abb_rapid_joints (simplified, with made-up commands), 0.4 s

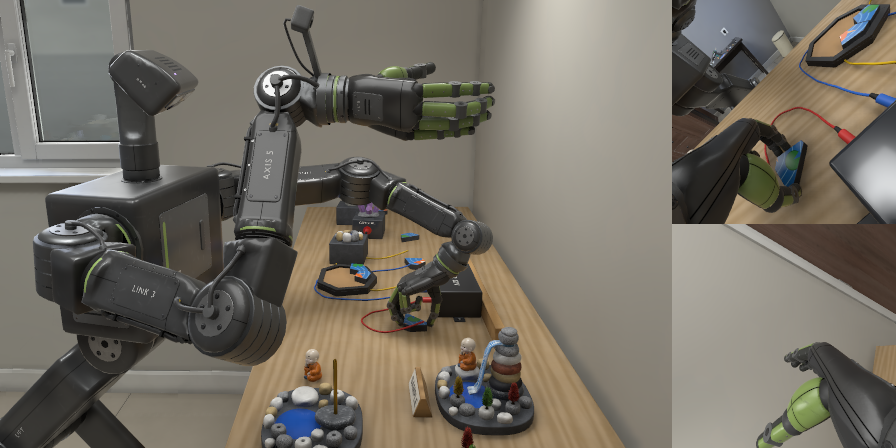R joints 85 20 -32 109 20 -90 142, 558 -94 535, 72 67 15, 69 -69 -23, 96, tips 15 -12 123, 21 106 124, 4 106 125, -13 107 122, -28 104 102. L joints 93 37 -111 66 119 -107 -149, 456 297 21, -2 1 -100, 100 6 -2, 46, tips 15 -17 124, 24 -78 126, 7 -77 125, -10 -40 62, -21 -39 56. Torso joints 329. Base. Camera 644 -927 579, -27 92 -27, 96 28 -1
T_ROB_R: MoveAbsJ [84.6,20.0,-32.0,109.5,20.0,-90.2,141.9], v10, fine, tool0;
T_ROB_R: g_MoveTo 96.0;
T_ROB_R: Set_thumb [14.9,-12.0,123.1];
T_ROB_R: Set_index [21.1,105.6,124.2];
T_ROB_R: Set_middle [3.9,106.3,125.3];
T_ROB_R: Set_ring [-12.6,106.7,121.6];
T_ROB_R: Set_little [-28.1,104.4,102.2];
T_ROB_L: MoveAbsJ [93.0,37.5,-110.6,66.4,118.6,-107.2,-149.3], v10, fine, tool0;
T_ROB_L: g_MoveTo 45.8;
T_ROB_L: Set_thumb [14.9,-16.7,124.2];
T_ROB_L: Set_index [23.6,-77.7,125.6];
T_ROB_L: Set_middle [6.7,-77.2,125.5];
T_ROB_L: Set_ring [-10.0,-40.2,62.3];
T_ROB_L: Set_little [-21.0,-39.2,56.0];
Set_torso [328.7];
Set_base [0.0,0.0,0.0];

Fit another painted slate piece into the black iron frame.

T_ROB_R: MoveAbsJ [84.5,20.1,-32.0,109.8,20.0,-90.3,142.0], v10, fine, tool0;
T_ROB_L: MoveAbsJ [99.2,41.9,-110.1,72.9,121.1,-107.6,-142.6], v150, fine, tool0;
T_ROB_L: g_MoveTo 30.8;
T_ROB_L: Set_thumb [15.0,-23.9,123.4];
T_ROB_L: Set_index [23.1,-74.3,124.7];
T_ROB_L: Set_middle [5.7,-73.2,124.5];
T_ROB_L: Set_ring [-10.0,-41.2,57.7];
T_ROB_L: Set_little [-21.4,-40.7,52.8];
Set_torso [330.0];
Set_base [0.0,0.2,0.0];
